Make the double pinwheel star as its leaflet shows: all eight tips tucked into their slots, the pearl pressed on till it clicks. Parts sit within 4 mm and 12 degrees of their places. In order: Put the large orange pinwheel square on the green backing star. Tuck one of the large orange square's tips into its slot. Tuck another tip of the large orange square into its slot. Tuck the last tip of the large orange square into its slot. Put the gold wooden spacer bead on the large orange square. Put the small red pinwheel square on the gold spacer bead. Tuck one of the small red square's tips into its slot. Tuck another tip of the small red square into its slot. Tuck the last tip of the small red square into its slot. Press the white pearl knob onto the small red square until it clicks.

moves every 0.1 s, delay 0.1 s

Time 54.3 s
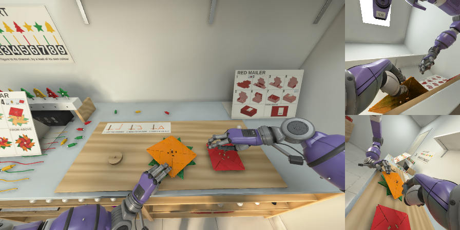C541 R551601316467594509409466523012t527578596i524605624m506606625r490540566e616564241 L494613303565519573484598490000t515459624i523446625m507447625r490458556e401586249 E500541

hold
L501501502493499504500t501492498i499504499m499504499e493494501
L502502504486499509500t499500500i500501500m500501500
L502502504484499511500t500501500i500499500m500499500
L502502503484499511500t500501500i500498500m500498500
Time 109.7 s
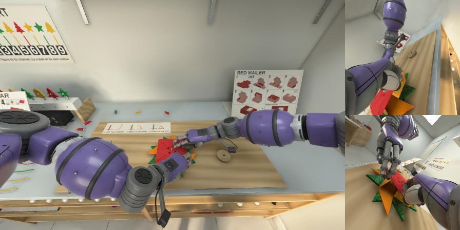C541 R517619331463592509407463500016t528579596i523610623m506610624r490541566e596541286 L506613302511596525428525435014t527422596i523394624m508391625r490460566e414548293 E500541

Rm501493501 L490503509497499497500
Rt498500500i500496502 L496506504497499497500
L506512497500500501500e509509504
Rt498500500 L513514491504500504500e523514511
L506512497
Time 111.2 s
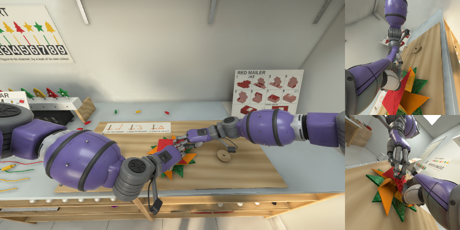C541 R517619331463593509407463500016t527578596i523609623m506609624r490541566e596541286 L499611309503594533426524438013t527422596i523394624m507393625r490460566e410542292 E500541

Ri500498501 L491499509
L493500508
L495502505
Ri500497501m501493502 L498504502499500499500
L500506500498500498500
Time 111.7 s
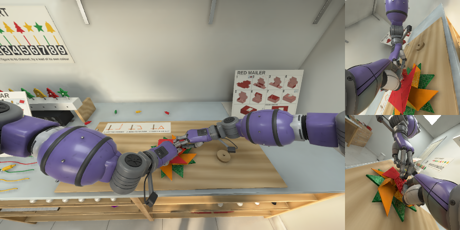C541 R517619331463593509407463500016t527578596i523610623m506609624r490541566e596541286 L495610313501593536425524439013t527422596i524393624m506393625r490460566e408539290 E500541

L500508499496499496500
L499509499494499495500
L500508499494500495500
L503506497495500495500
Rm500492502 L504503496495499496500
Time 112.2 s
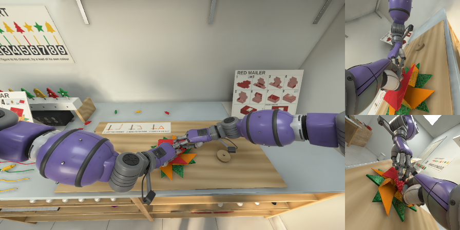C541 R517619331463593509407463500017t527578596i523610622m506610624r490541566e596541286 L496613312507595530427525437014t527422596i524392624m505393625r490460566e405542288 E500541

L504501496495500497500i500501500
hold
hold
Rm500492502 L502501499499501500500
hold
R500505500 L502501499499501500500
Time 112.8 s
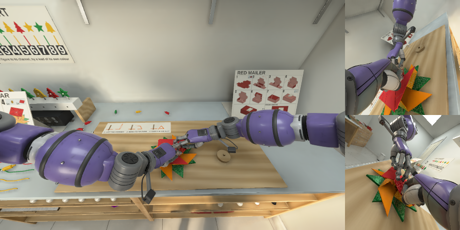C541 R517619331463592509407463500017t527578595i524610622m506610624r490541566e596541286 L497613311512596525429526434012t527422596i523397625m504393625r490460566e404543287 E500541

R498502499m500491502 L500502500497501498500e499497500
R496497499 L498503501495500496500
R497488499i500499500m501493501 L498504501494500495500
R499480500499502498500i500498501m501500500 L498505501494500495500
R505477502496511501500 L499506501495500495500m501502500
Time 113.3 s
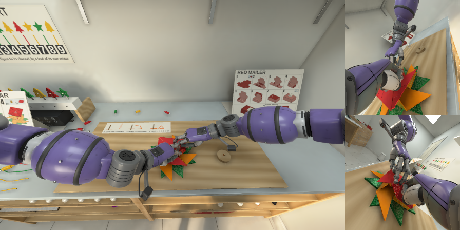C541 R516615331465593509407465500011t527578595i523607623m506602625r490541566e596538286 L497614311518597519431526432013t527422596i524397625m505392625r490460566e402542286 E500541

R511482503493521505500m500504500 L499507500495499496500i499497499
R515492505491528507500
R515503505490531508500 Lm501504501
R515510505489532509500 Li499500500
R516513506490531508500
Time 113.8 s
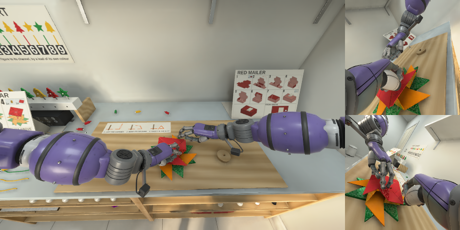C541 R522610333460591512421459545013t527578595i523606624m506607625r490541566e606537277 L496615311523596515433527431014t527422596i525394624m504390624r490460566e400544284 E500541

R514517507493523506500 L501503500
R511519507496514504500 Li498501501
R506516506
R503509504
R501504501 Li498502501
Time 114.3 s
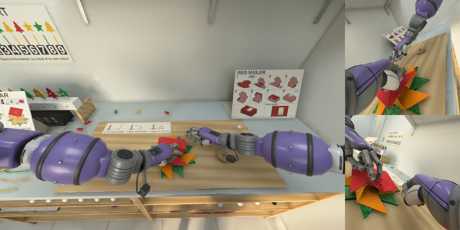C541 R527618336456589515441459570013t527578595i523606624m506607625r490541566e610550268 L497615311523596515433527431014t527422596i525394624m504391624r490460566e400544284 E500541

Lm502503501
hold
hold
R496511499495502504500
R493520497491502508500 Li498503501
R490515493493501507500
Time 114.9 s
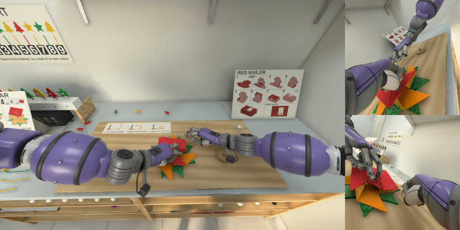C541 R527620336455588514443459571013t527578595i523606624m506607625r490541566e609552268 L497615311523596515433527431014t527422596i525395624m504391625r490460566e400544284 E500541

R490503492 Lm502502501
R493494493
R499490496
R499488497
R498488496
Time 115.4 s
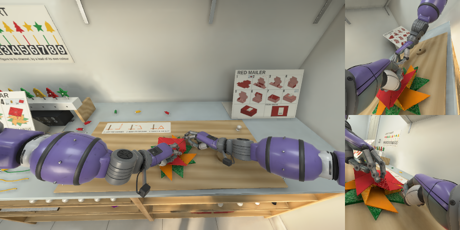C541 R524622333449586509447460575013t527578595i521606624m506607625r490541566e609555267 L497615311523596515433527431013t527422596i525395625m504392625r490460566e400544284 E500541

R496489494
R495493493
R494498492501500498500 Li499503501
R492502492503500497500
R493504494504500497500i501500500
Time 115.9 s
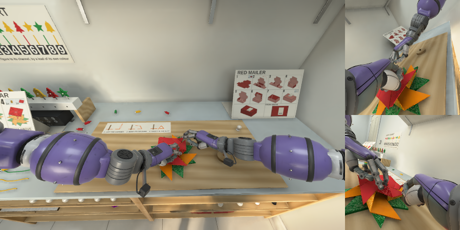C541 R521617330450586510446461574013t527578595i523606624m506607625r490541566e610552266 L497615311523596515433527431013t527422596i525395625m504392625r490460566e400544284 E500541

R496506498503500497500 Li498503501
R502512507499500501500
R506516514496500504500
R500512505496499504500
R493503494
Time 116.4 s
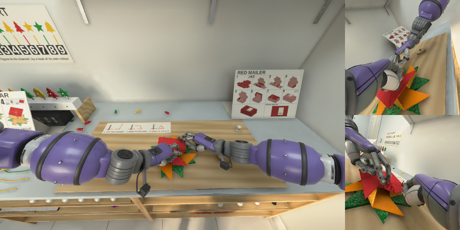C541 R521622331451586510446460574013t527578595i524606624m506607625r490541566e608557267 L497615311523596515433527431013t527422596i525395625m504392625r490460566e400544284 E500541

R493495492
R499488496 Lm502501500
R499485496500500500500
R497486493499500501500
R495489492496499504500
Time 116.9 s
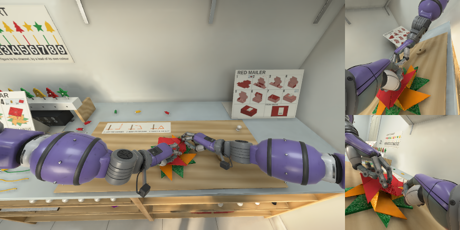C541 R519619329449586509447460575013t527578595i523606624m506607625r490541566e609555266 L497615311523596515433527431013t527422596i525396625m505392625r490460566e400544284 E500541

R494491492493499507500
R493493492493499508500
R492495492495499506500
R492497493497499503500
R492498493 Li498504501
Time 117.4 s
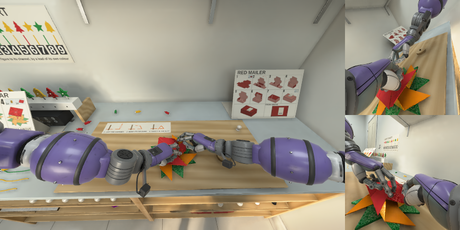C541 R515614324441581501450462578013t527578595i523606624m506607625r490541566e610553266 L497615311523596515433527431013t527422596i525395625m505392625r490460566e400544284 E500541

R494499494
R495501495
R497503498502500498500
R498506500504500496500
R499507500506501494500
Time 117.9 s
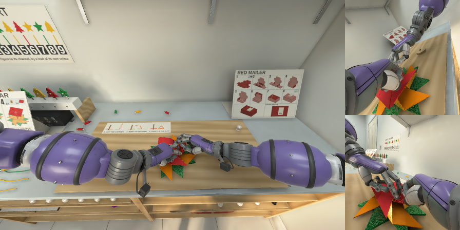C541 R512614321441581500449463578013t527578595i524606624m506607625r490541566e610555266 L497615311523596515433527431013t527422596i526396625m505392625r490460566e400544284 E500541

R499507499507501492500
R500506501507501492500
R502504503505501494500m500498500
R504503504504501495500
R505502505503501496500
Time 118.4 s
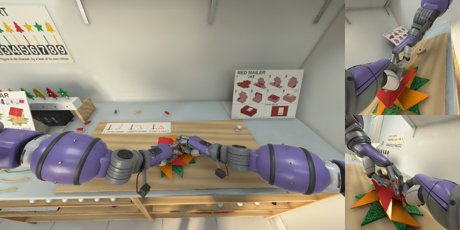C541 R513616322450586511446459574013t527579594i526606624m506607625r490541566e610558264 L496615311523596515433527431013t527422596i526395625m504392625r490460566e400544284 E500541

R504502504501501497500
hold
Rt498501500
Rt500500501
Li499505502
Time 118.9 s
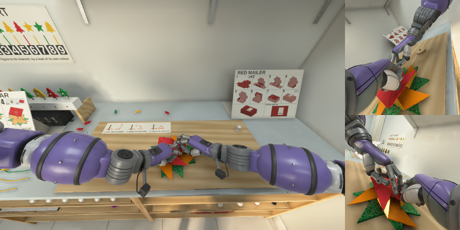C541 R514616323453587514445459572013t527579596i526607624m506606625r490541566e610558264 L497615311523596515433527431013t527422596i526395625m505391625r490460566e400544284 E500541

R500502500499500498500t501500500 L500501500
R498502499499500496500 L500498500
R497501499498500492500 L500489500
R498501500497499488500 L498480503499501501500i498503501m501501500
R498501500496499486500 L488477517496501504500e500461504
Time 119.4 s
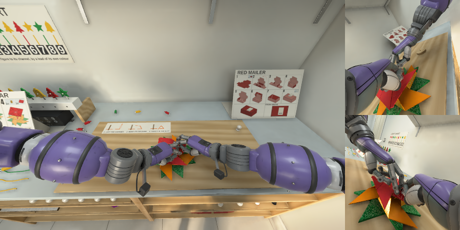C541 R513616322457590513443462572013t527579596i525608624m506606625r490541566e609556266 L496613311523596514433526430012t527422596i526397625m505392625r490460566e400542284 E500541

R499502499496499488500 L476481534493502507500i499495498m500501500e503446505
R500504500497499492500 L468489544490502508500e510443506
Rm502498501e496491509 L466495546490502508500e519447508
L473496534492501507500i500497499e522456508
Rm502496501 L481497519494501505500e520467506
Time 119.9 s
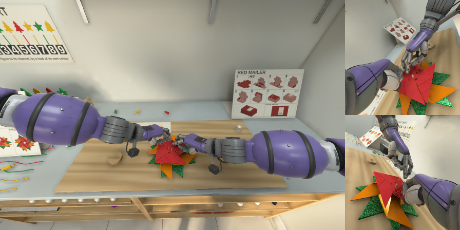C541 R513615322471595510436473572015t527579596i526609623m504608624r490541566e607547273 L484606327512599501429509431012t527422597i524397625m506394625r490460566e403518287 E500541

R500505499m502497501 L483500510495501505500e517475504
L483500509496500505500e509485501
L484499509496500504500e501496499
Rt498500500 L485501507495501504500e495503498
Rt497500500 L485509504496501503500e490514498
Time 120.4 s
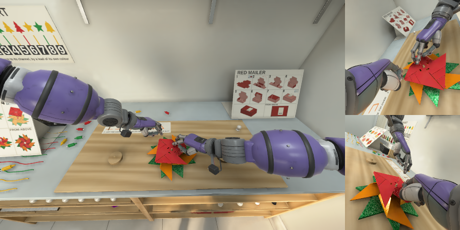C541 R513616323471595510436473572014t527579596i526609623m504608625r490541566e606547274 L474605334504600493428498431012t527422596i524395625m506394625r490460566e410507288 E500541

L485517501497501502500e489521499
L490516500e489520498
L496508502e494512499
Rt502499500 Le498506500
Rt503499500
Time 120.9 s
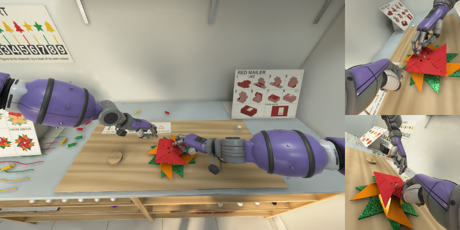C541 R513615322471595510436473572014t525579596i526609623m504608625r490541566e607547274 L468611335500599488427492432012t527422596i524395625m506394625r490460566e405515287 E500541

hold
Rt501500500m502496501
L500502500500500501500
L501508498503501505500e512493507
L502514496507502509500e513494508
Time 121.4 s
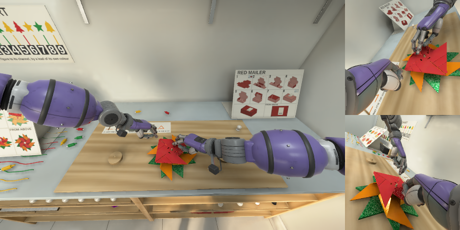C541 R513616323472595510436473572015t527579596i526609623m504608625r490541566e607547274 L468611335499599489427492432012t527422596i524395625m506394625r490460566e405516287 E500541

L506511495507502508500e505504505
L508505492e494512499
L507496494e491509495
L505491497e493503496
Ri498498501 L506490498502501496500e488507492
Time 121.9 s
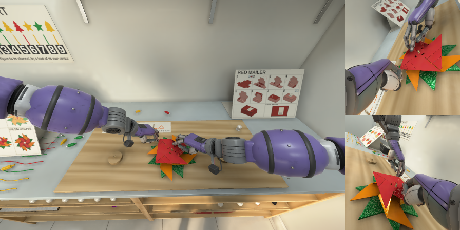C541 R514615322472595510436473572014t527579596i526608623m504607625r490541566e607547274 L470614332490599496427490433012t527422596i521397625m506394625r490460566e407517289 E500541

Ri498499500m503497500 L506495497506502491500e478522486
L505498496508501487500e469533478
L506501493509501486500
Ri497497501 L506505492508500485500
L506509491505499483500
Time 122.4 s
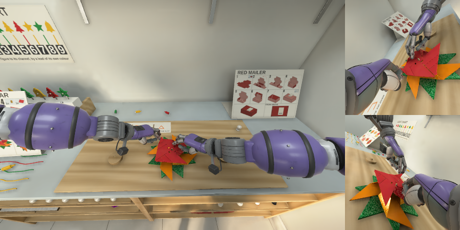C541 R514616323472595510437473573015t527579596i527610623m504607625r490541566e607547274 L474612330508599508426511434012t527422596i523397625m506394625r490460566e395529281 E500541

L504510492501499485500
L502509494497499490500
R500504499m503497501 L497511500494499493500
L489517507493499493500
Ri498497502 L490515506495499495500
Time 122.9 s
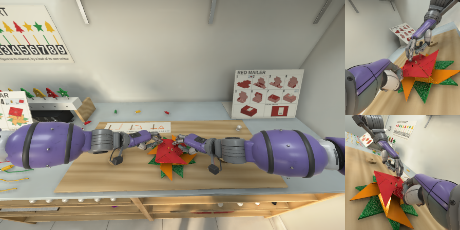C541 R513616322472595510436473573015t527579596i527609623m504608625r490541566e606547274 L474617328529596505432524431013t527422596i523395624m506394625r490460566e390540274 E500541

L503507496498500498500
Ri498496502 L508498492
L505490497
Ri497498501 L504486499
L505486497
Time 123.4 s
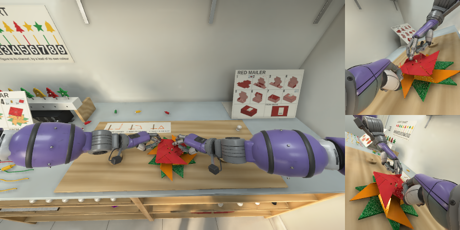C541 R513616322472595510436473573014t527579596i527608623m504607625r490541566e607547274 L475618327532595502433524430012t527422596i522396625m506394625r490460566e391539275 E500541

L506487494497500497500
L507490493493499494500
L508493492492499493500
L508495491494500494500
L507496491496500496500
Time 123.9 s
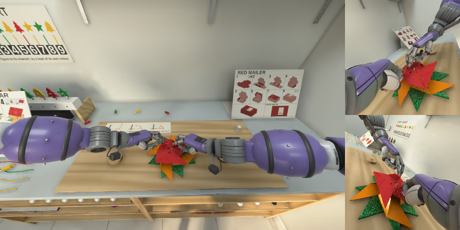C541 R513616322472595510436473572014t527579596i527609623m504608625r490541566e606547274 L479612324539592495436523427012t527422596i523396625m506394625r490460566e391534276 E500541

L507497492
L507499493
L505501495
L503503497501500501500
L501506498503501503500
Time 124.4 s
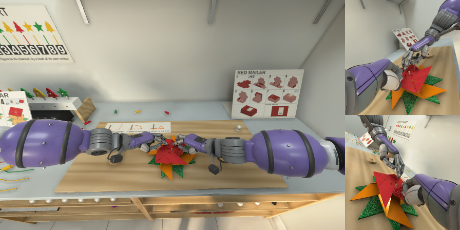C541 R513616322472595510436473572014t527579596i527609623m504608625r490541566e606547274 L482611320541591493437523426013t527422596i524395625m506393625r490460566e390536275 E500541

L500507498505501505500
L500508498507501507500
L499507500508501507500
L497505503507501506500m501502501
L496503505504501505500
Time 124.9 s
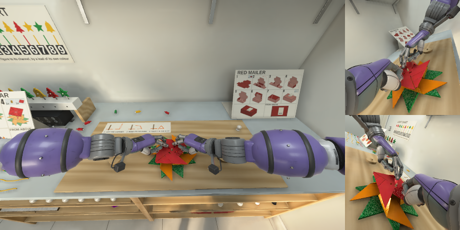C541 R513616323472595510436473572015t527579596i527609623m504608625r490541566e606547274 L482614320532595503433525430014t527422596i525394624m505392625r490460566e389544271 E500541

L495502505503500505500
L496502505502500504500
hold
hold
hold
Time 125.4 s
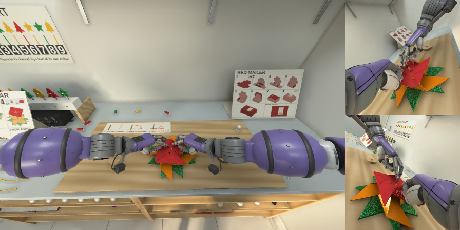C541 R513616323472595510436473572015t527579596i527609623m504608625r490541566e606547274 L480613321528596507431525433013t527422596i527393624m506394625r490460566e389544271 E500541

R498502501 L501502501
R497497502 L503503500500499502500
R498489502i497498501 L503505499502499503500
R496480499499499498500i497500500m503499500 L502507499504500505500
R486477486499495494500i498499500m501501500 L500508499504500505500m501500500
R474480471499491488500 L500508499503500505500
